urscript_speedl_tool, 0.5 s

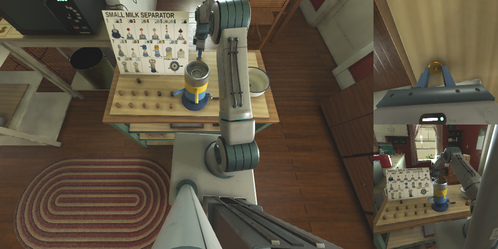R 83 627 714, 1 100 0, -13 0 -99, 32. Base. Head 3 69. Camera 678, 0 93 36, 100 0 0

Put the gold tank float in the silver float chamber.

speedl(in_tool([0.001, -0.001, 0.002, 0.00, 0.00, 0.00]), a=5)
rq_move(235)
set_base([0.000, 0.000, 0.000])
set_head([0.00, 0.00])
